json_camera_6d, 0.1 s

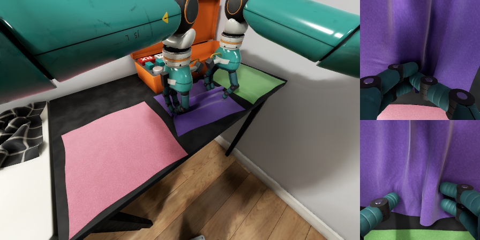R 140 -110 448, 0 67 74, -62 -58 53, 50, tips 0 -34 145, 12 32 146, -12 33 146. L -6 -30 374, 0 66 75, 59 60 -54, 0, tips 0 -4 142, 12 -11 148, -12 -16 144. Base. Head -20 48. Camera 277, 0 -67 -74
{"right": {"position": [0.140, -0.110, 0.448], "rotation": [-0.784, 0.456, -0.420, -0.620, -0.580, 0.528], "gripper": 0.050, "thumb": [0.000, -0.034, 0.145], "index": [0.012, 0.032, 0.146], "middle": [-0.012, 0.033, 0.146]}, "left": {"position": [-0.006, -0.030, 0.374], "rotation": [0.806, -0.442, 0.393, 0.592, 0.603, -0.535], "gripper": 0.000, "thumb": [0.000, -0.004, 0.142], "index": [0.012, -0.011, 0.148], "middle": [-0.012, -0.016, 0.144]}, "base": [0.000, 0.000, 0.000], "head": [-0.349, 0.839]}

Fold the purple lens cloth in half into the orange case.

{"right": {"position": [0.141, -0.109, 0.449], "rotation": [-0.785, 0.456, -0.420, -0.620, -0.577, 0.532], "gripper": 0.057, "thumb": [0.000, -0.039, 0.146], "index": [0.012, 0.038, 0.147], "middle": [-0.012, 0.038, 0.147]}, "left": {"position": [-0.006, -0.029, 0.374], "rotation": [0.806, -0.441, 0.394, 0.592, 0.602, -0.536], "gripper": 0.000, "thumb": [0.000, -0.014, 0.137], "index": [0.012, 0.006, 0.140], "middle": [-0.012, -0.013, 0.143]}, "base": [0.000, 0.000, 0.000], "head": [-0.348, 0.839]}
